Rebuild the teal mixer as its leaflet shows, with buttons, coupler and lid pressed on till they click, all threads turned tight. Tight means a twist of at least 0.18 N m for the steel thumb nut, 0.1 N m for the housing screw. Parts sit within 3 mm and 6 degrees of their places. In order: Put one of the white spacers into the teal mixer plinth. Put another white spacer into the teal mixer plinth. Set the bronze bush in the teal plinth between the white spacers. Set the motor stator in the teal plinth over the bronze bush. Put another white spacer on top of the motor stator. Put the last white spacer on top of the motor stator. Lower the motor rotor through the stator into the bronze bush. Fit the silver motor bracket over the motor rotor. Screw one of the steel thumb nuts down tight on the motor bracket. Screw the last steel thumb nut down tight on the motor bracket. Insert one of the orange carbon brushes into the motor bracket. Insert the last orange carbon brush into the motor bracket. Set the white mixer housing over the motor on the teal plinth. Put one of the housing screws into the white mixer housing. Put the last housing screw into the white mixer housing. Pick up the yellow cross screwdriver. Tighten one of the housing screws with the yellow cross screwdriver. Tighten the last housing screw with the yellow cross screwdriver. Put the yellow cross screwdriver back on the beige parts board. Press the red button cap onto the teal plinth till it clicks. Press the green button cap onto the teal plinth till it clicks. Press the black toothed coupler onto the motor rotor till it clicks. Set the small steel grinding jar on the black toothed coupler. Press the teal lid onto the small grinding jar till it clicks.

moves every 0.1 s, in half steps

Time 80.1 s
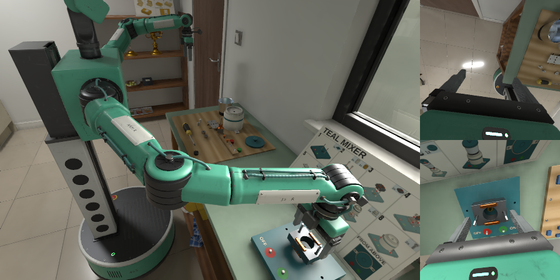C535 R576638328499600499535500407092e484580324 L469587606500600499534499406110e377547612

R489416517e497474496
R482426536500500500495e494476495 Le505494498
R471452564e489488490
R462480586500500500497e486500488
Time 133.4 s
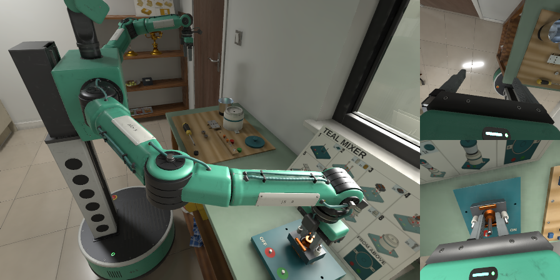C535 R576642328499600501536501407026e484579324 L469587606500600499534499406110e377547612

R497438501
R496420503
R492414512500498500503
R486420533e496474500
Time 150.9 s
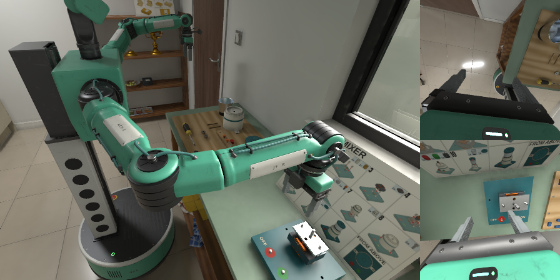C535 R567623348501600499544499410082e479576320 L469587606500600499534499406110e377547612

R453514595502486501496
R453514595502486501500
R453516595500488500496
R453514595500488500500
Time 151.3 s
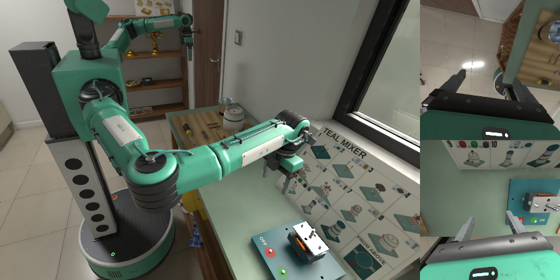C535 R557626369501600499553498415074e478576319 L469587606500600499534499406110e377547612

R453514595502486501497
R453514595502486501500
R453514595502488501496e526502520
R454514593502488501500e530500524
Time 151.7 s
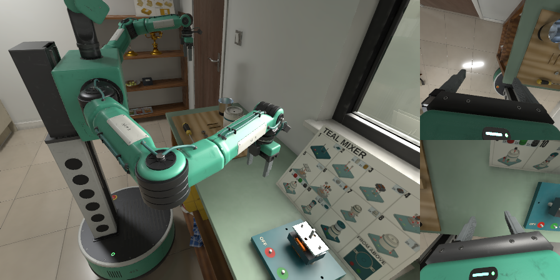C535 R547630390501600499561499421067e481577322 L469587606500600499534499406110e377547612

R454514593502486501496e535502529
R454514593500486500500e538504537
R454514593500488500496e540502540
R454514593502488501500e542504545
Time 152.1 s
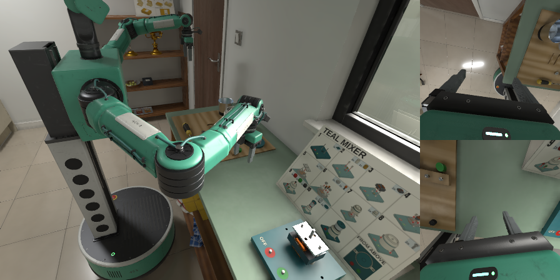C535 R537633411501600499569499427059e489577329 L469587606500600499534499406110e377547612

R454514593502486501496e544506551
R454514593500486500500e546508556
R454512593500488500496e545506558
R452514592500488500500e547504568
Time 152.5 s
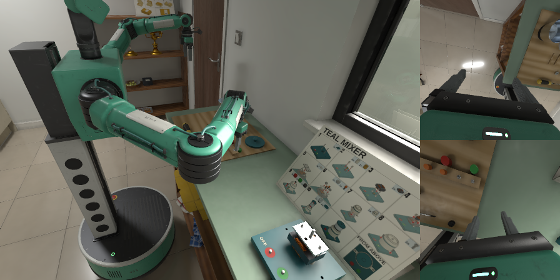C535 R527637431501600499576499434051e498578341 L469587606500600499534499406110e377547612

R452514592500486500496
R454512593502486501500
R454512593502488501496
R455514591502488501500
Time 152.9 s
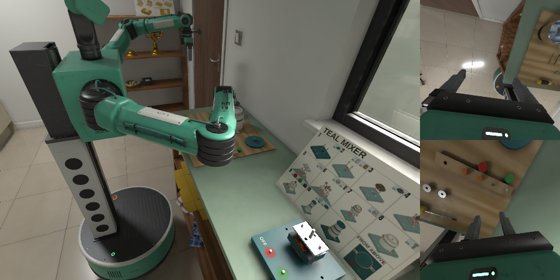C535 R517640452500600499582499442043e508580358 L469587606500600499534499406110e377548612

R455514591500486500496
R452514592500486500500e530508597
R452514592502488501497e524508597
R453514590503488499500e518510594
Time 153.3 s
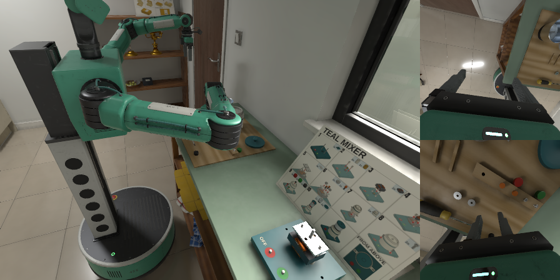C535 R507643473500600499587500451036e515583378 L469587606500600499534499406110e377547612

R453516590501488498496
R457516586500488500500
R461518574502488501500
R473524549502492501500
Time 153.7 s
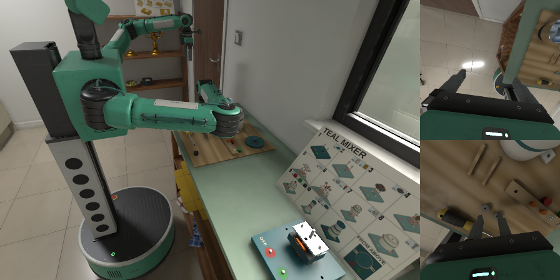C535 R499648491500600499591500459032e517586399 L469588607500600499534499406110e377548612

R488528521
R496522503
hold
R499500497
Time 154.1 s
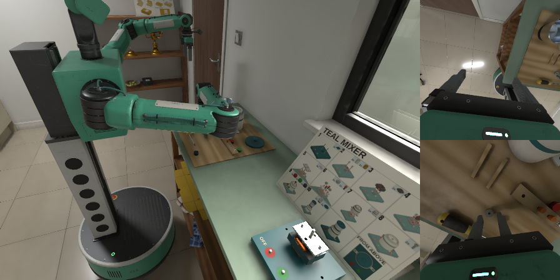C535 R498652493500600500591500459032e516589402 L469587606500600499534499406110e377547612

hold
hold
hold
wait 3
R500500496
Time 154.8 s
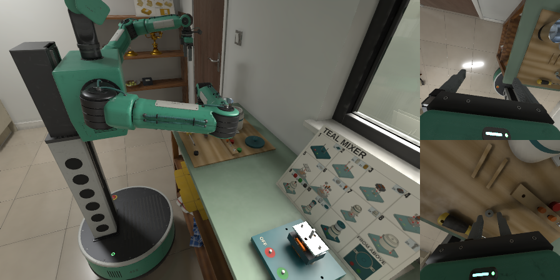C535 R498652493500600500591500459032e516589402 L469587606500600499534499406110e377547612

hold
hold
hold
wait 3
R497514496
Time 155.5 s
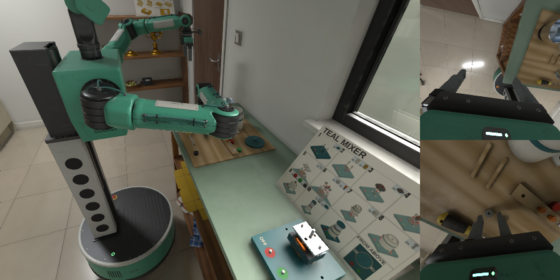C535 R498652493500600500591500459032e516589402 L469587606500600499534499406110e377547612

R495530497
R496532498e498512504
R498524499
R499512497
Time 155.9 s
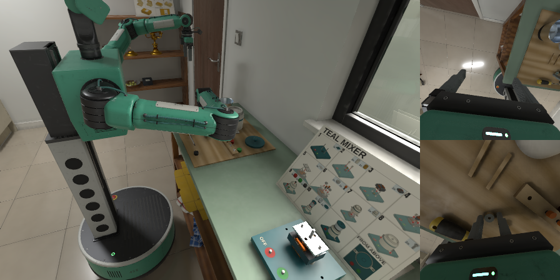C535 R497659493500600500591500459032e516591402 L469587606500600499534499406110e377547612

hold
hold
R499498497500500500487
hold
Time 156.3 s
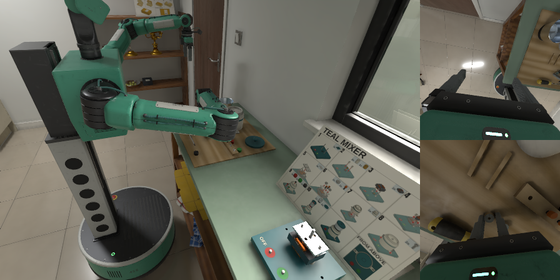C535 R498659492500600500591500459022e516592402 L469587606500600499534499406110e377547612

hold
hold
R498496499
R498482499
R499466497
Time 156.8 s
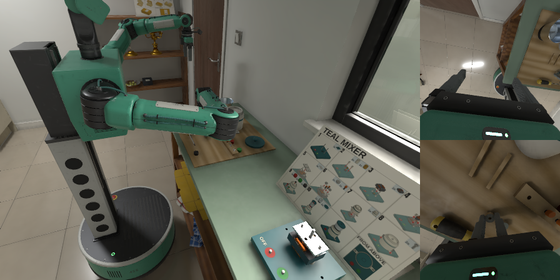C535 R498657493500600500591500459022e516591402 L469587606500600499534499406110e377547612

R499462497
R498468499
R499482497
R499494497
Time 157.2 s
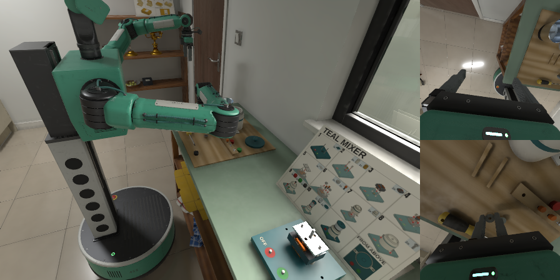C535 R498651492500600500591500459022e516588402 L469587606500600499534499406110e377547612

hold
hold
R512490472502492501500
R525484445502484501500
R537482420501478498500
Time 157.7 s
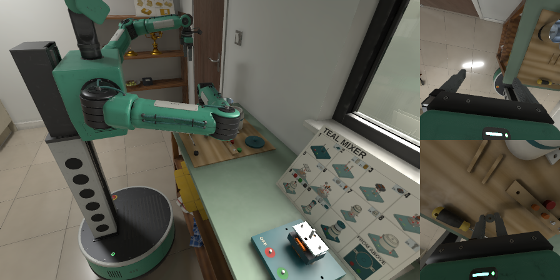C535 R500650487500600500594500465022e516587395 L469588607500600499534499406110e377547612

R544482406500472500500e493478405
R547482401500470500500
R547482401500470500500
R547482401500470500500
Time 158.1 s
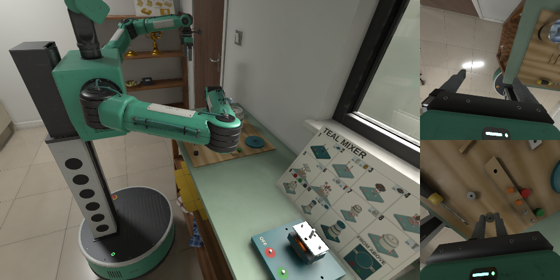C535 R510646466500600501599500486022e513583373 L469587606500600499534499406110e376547612

R547482401498470499500
R547484401498470499500e468482412
R547484401500470500500e464482420
R547482401500470500500e460488420
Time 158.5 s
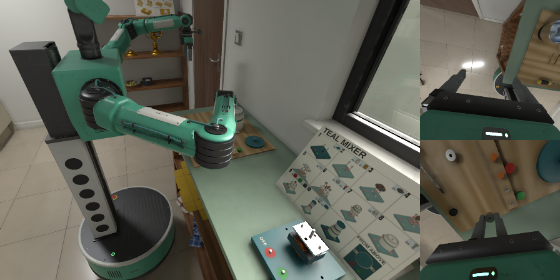C535 R521643444500600500600500509022e506580353 L469587606500600499534499406110e377547612

R547482401500470500500e458494428
R547484401498470499500e459494435
R547484401498470499500e460490442
R544484401500470500500e458494446
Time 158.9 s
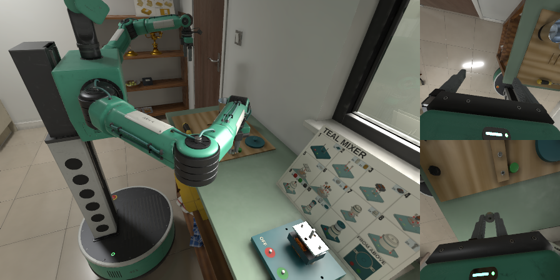C535 R532640423499600500595501532022e496578337 L469588606500600499534499406110e377547612

R547480401500470500500e458494450
R547482401498470499500e462498459
R546484402498470499500e465498463
R544484401500470500500e468498471
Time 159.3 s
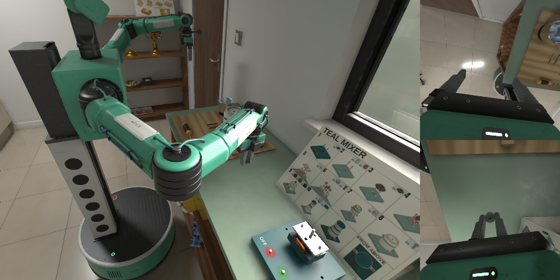C535 R542636401499600500585501553022e486577327 L469587606500600499534499406110e377547612

R546482402501470498500e469494473
R546482402499470497500
R546482402498470499500
R544484401500470500500
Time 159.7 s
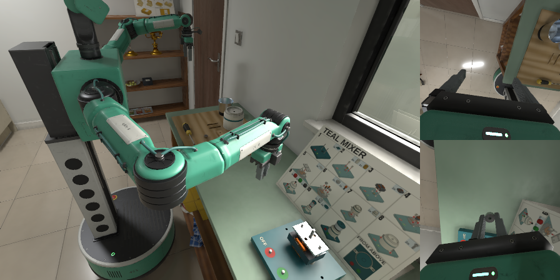C535 R553633379499600500571501570022e480577321 L469587606500600499534499406110e377547612

R545482404500470500500
R546482402499470497500
R546482402499470497500
R544482403498470499500e507492508
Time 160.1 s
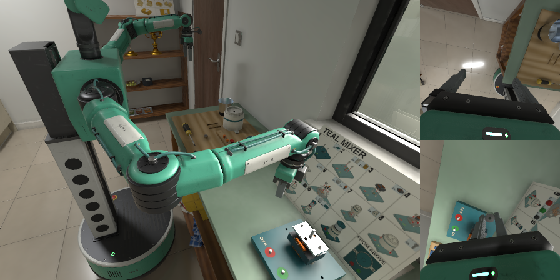C535 R564629357500600500553500585022e478577320 L469587606500600499534499406110e377547612

R544484406498470499500e516492512
R544488412499470497500e519494516
R536496424499474497500
R521510453498484499500
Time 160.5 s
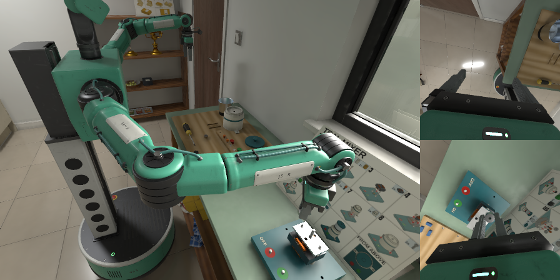C535 R573627338500600500534500594022e481575322 L469587606500600499534499406110e377547612

R509522482
R501516498
hold
hold
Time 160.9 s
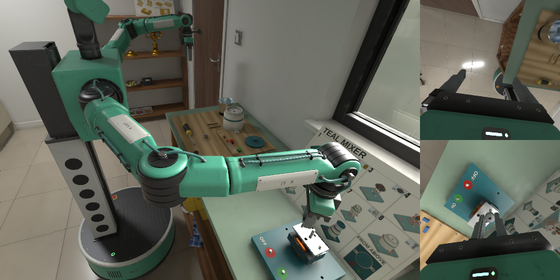C535 R574631335500600499531501595022e482576323 L469587606500600499534499406110e377547612

hold
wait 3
R498498504
hold
R496496503
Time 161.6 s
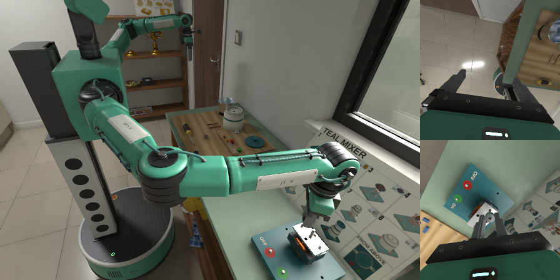C535 R574631336500600499531501595022e482576323 L469587606500600499534499406110e377547612

hold
hold
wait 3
R497500501
R495502502
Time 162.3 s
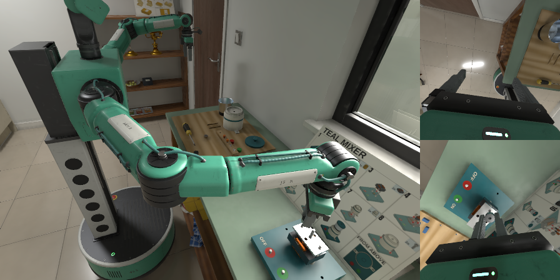C535 R574631336500600499531501595022e482576323 L469587606500600499534499406110e377547612

R495504502
R496506500
R497508501
R497508501
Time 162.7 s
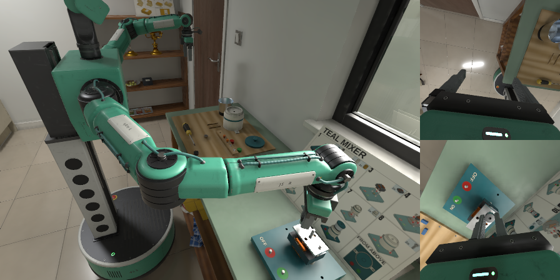C535 R574633336500600499531501595022e481577322 L469587606500600499534499406110e377547612

R497508501
R498510499
R498510499
R498508499
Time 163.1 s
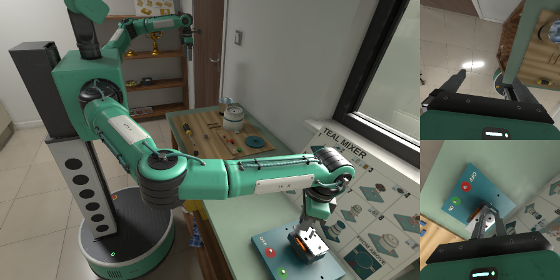C535 R574635336500600499531501595022e481577322 L469587606500600499534499406110e377547612

R498504499
hold
hold
R498498499
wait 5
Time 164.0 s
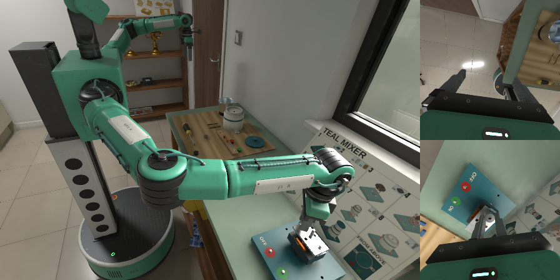C535 R574635336500600499531501595022e481578322 L469587606500600499534499406110e377547612

R498500499498544499500
R498500499498590499500
R500500500500604500500
R499500502500604500500
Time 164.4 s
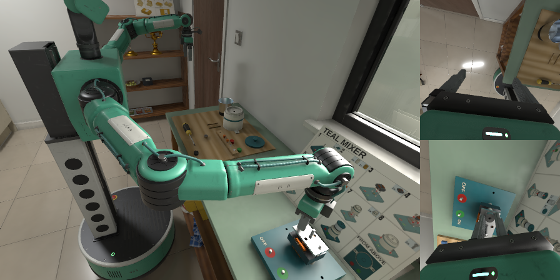C535 R573635336500600499575501566022e482578323 L469587606500600499534499406110e377547612

R499500502500606500500e507498504
R499500502500606500500
R499500502500604500500
R499500502500604500500
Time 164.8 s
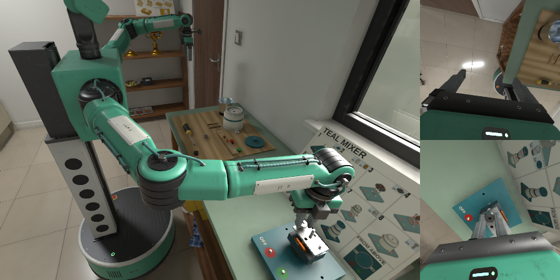C535 R573635336499600499600501491022e482578323 L469587606500600499534499406110e377547612

R502500501498606499500e507496504
R502500501498602499500
R502500501500576500500
R502500501501548498500
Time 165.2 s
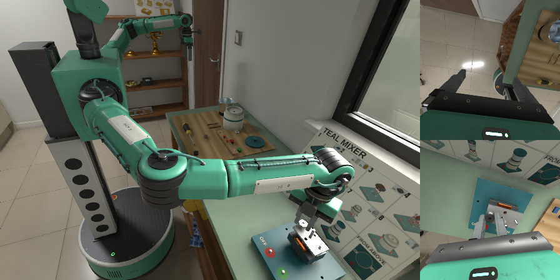C535 R573635336498600499570500428022e482578323 L469587606500600499534499406110e377547612

R502500501501536498500
R502500501501534498500
R502500501501534498500
R504500502498540499500
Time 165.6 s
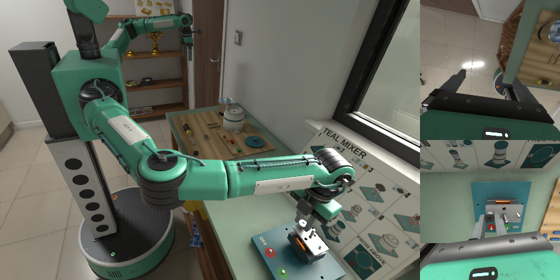C535 R573635336499600500548500412022e482578323 L469587606500600499534499406110e377547612

R504500502498564499500
R504500502501590498500e504496502
R503500499501602498500
R503500499499600497500
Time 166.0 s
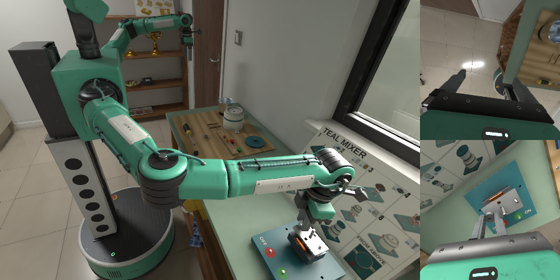C535 R573635336498600500488500401022e482578323 L469587606500600499534499406110e377547612

R503500499499576497500
R503500499499550497500
R503500499501538498500
R503500499501534498500
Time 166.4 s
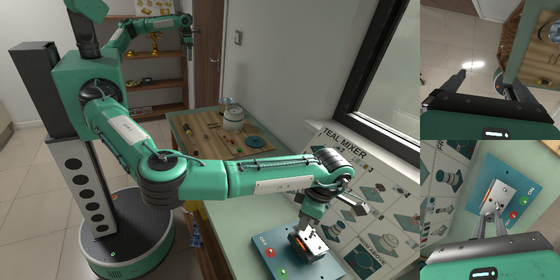C535 R573635336499600500445499417022e482578323 L469587606500600499534499406110e377547612

R503500499499534497500
R503500499499538497500e504494504 Le504502500
R503500499498564499500
R503500499498590499500
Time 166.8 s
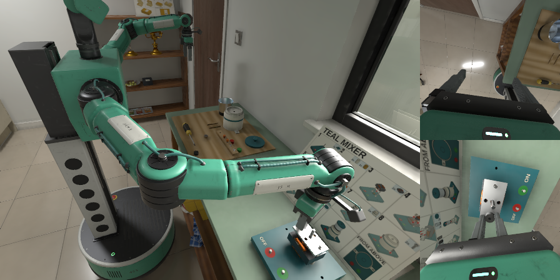C535 R573635336499600500419499441022e482578323 L469587606500600499534499406110e377547612

R503500499499602497500
R501500498499606497500
R501500498501606498500e504496502 Le504500500
R501500498501606498500
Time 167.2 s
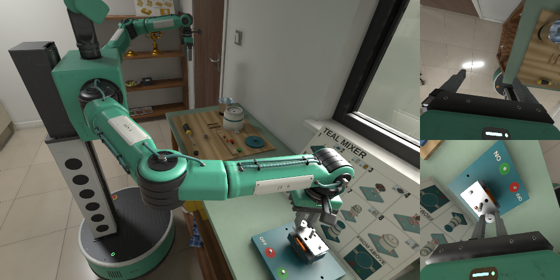C535 R573636336499600500401499517022e482578323 L469587606500600499534499406110e377547612

R501500498498606499500
R501500498498598499500
R501500498499560497500
hold
